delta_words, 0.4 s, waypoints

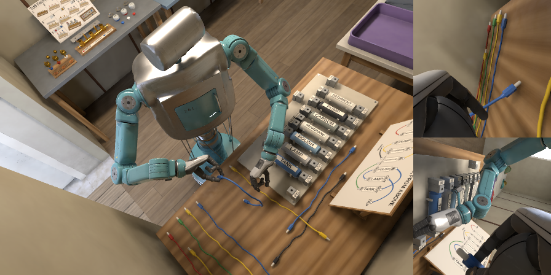R -122 837 284, 71 53 -46, 55 0 84, 3, tips 15 34 124, 16 59 125, 6 45 62. L 37 1062 299, 16 79 -59, 84 21 51, 17, tips 15 -24 124, 15 -69 126, 6 -43 74. Base. Camera 1147, -18 87 47, 98 20 0

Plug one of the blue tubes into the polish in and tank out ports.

R right 0 close 3t501516495i503485494m500500500 L left 54 down 3 near 19 tipaway 11 ccw 3 tipleft 8 open 1t500500500i500499500m500500500 B500500500
